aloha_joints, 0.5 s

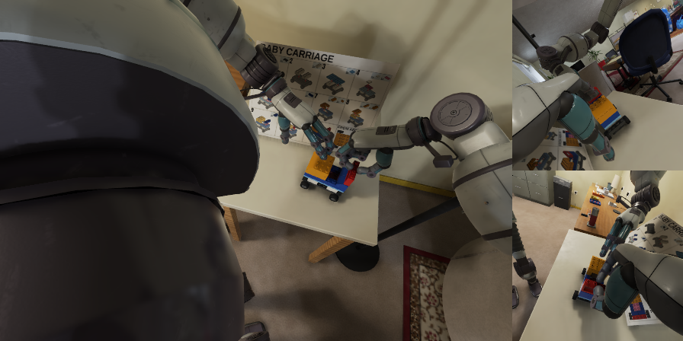R joints 85 7 -83 87 98 -76 -48, 497 239 882, -15 -13 -98, -58 82 -2, 2, tips 24 41 133, 27 72 135, 9 56 79. L joints 48 98 -72 121 -4 29 56, 409 364 880, 18 -36 -91, -40 82 -41, 119, tips 21 13 152, 30 -130 153, 6 -130 154. Torso joints 495. Base. Head 67 62. Camera 131 60 1443, 18 44 -88, 92 -38 0
[0.833, 1.712, -1.249, 2.109, -0.077, 0.504, 0.969, 1.00, 0.021, 0.013, 0.152, 0.030, -0.130, 0.153, 0.006, -0.130, 0.154, 1.485, 0.129, -1.444, 1.517, 1.715, -1.323, -0.834, 0.02, 0.024, 0.041, 0.133, 0.027, 0.072, 0.135, 0.009, 0.056, 0.079, 0.495, 0.000, 0.000, 0.000, 1.178, 1.075]

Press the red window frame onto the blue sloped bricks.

[0.822, 1.689, -1.270, 2.092, -0.059, 0.489, 0.933, 1.00, 0.021, 0.014, 0.152, 0.030, -0.130, 0.153, 0.006, -0.130, 0.154, 1.485, 0.130, -1.444, 1.517, 1.714, -1.322, -0.834, 0.00, 0.026, 0.048, 0.130, 0.028, 0.065, 0.132, 0.009, 0.056, 0.078, 0.495, 0.000, 0.000, 0.000, 1.177, 1.075]
